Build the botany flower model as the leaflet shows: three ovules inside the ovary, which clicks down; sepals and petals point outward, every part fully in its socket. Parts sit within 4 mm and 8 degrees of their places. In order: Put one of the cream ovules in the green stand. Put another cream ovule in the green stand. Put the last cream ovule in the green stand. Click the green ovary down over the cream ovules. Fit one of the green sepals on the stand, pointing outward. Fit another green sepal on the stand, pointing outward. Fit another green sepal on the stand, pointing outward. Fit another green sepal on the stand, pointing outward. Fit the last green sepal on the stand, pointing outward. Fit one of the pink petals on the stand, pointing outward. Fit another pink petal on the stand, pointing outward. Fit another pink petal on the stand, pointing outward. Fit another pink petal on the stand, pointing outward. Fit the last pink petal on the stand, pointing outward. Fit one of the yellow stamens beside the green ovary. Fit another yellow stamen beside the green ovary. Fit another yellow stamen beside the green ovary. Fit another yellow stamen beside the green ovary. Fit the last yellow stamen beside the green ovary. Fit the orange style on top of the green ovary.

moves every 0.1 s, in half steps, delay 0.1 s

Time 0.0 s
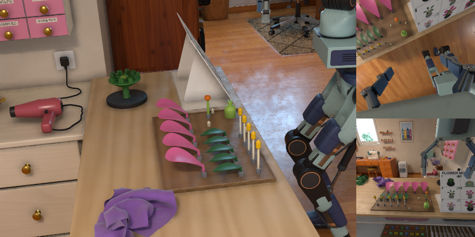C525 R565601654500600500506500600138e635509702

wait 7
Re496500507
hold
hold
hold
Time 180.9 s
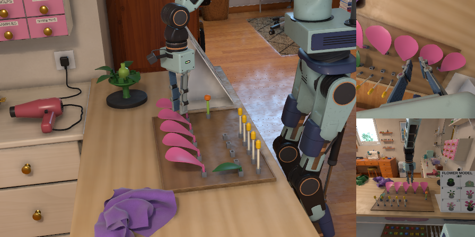C525 R495653599498600499440499580024e558531635

R576514398501538498500e556526437
R577514396500536500500
R578514397500532500500
R577514401500530500500
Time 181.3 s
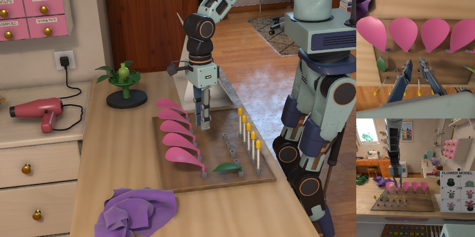C525 R513657574499600501467499595024e572539619

R578516403499528497500
R574518408498522499500
R565520417498518499500
R554522432498514499500
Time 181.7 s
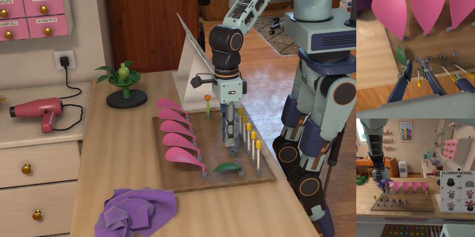C525 R528660556499600501483499599024e579545612

R540524450498510499500
R525524467
R514522482500502500500
R505514493
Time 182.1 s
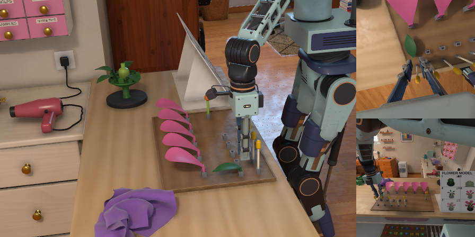C525 R535665546500600501489499599024e583554607

R501508498
R498504499498500499500
hold
hold
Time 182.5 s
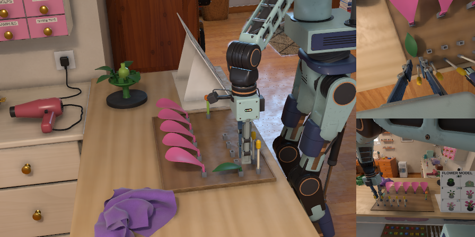C525 R536667545500600501490499599024e583556607

R500500500
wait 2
R501516498
R501530498
R501534498
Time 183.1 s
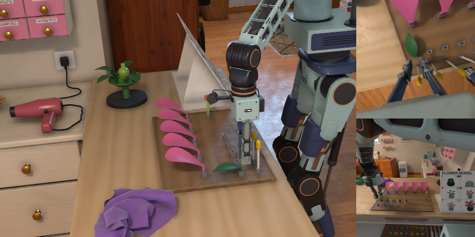C525 R536669545500600501490499599024e583559607

R502526501
R502514501
R500506500
hold
